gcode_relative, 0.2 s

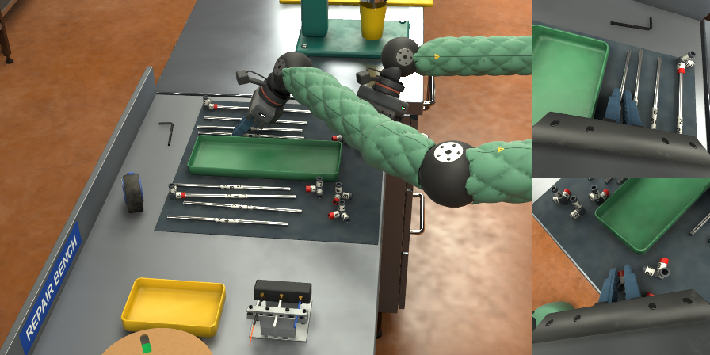R 857 465 902, -11 61 -78, 98 18 0, 12. L 1086 642 898, 45 45 -78, 70 -71 0, 7. Camera -307 1536 1990, 66 -46 -60, -60 -80 -5

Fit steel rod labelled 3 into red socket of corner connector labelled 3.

T1 G91 G1 X0.2 Y-1.3 Z17.4 A0.3 B-0.2 C0.6 S0.5
T2 G91 G1 X-0.1 Y1.0 Z2.0 A0.0 B0.0 C0.0 S0.3
